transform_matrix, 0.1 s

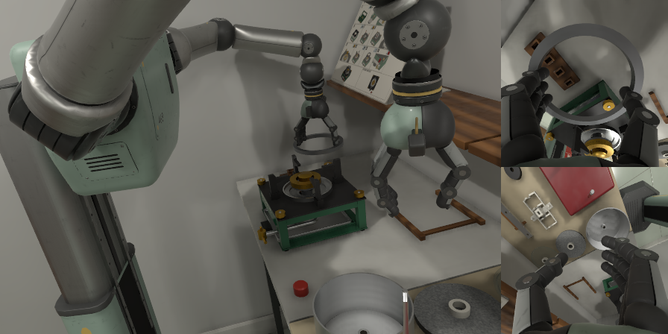R 524 -219 1144, -1 0 -100, -96 27 1, 51, tips 0 -35 145, 23 33 146, 0 34 147, -23 33 147. L 466 550 971, -2 3 -100, 85 -52 -4, 111, tips 0 65 146, 23 -59 147, 0 -64 148, -23 -59 147. Base. Camera 340 -740 1448, -8 92 -38, 99 2 -17
right matrix: -0.265 -0.964 -0.005 0.524 -0.964 0.265 0.002 -0.219 0.000 0.006 -1.000 1.144; gripper: 0.051; thumb: 0.000 -0.035 0.145; index: 0.023 0.033 0.146; middle: 0.000 0.034 0.147; ring: -0.023 0.033 0.147
left matrix: 0.523 0.852 -0.025 0.466 0.852 -0.522 0.027 0.550 0.010 -0.035 -0.999 0.971; gripper: 0.111; thumb: 0.000 0.065 0.146; index: 0.023 -0.059 0.147; middle: 0.000 -0.064 0.148; ring: -0.023 -0.059 0.147
base: 0.000 0.000 0.000

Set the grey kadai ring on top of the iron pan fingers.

right matrix: -0.265 -0.964 -0.004 0.524 -0.964 0.265 0.002 -0.219 -0.001 0.005 -1.000 1.144; gripper: 0.052; index: 0.023 0.033 0.147; ring: -0.023 0.034 0.146
left matrix: 0.530 0.847 -0.025 0.457 0.848 -0.530 0.026 0.522 0.009 -0.035 -0.999 0.995; gripper: 0.126; thumb: 0.000 0.089 0.136; index: 0.023 -0.072 0.144; middle: 0.000 -0.077 0.144; ring: -0.023 -0.073 0.144
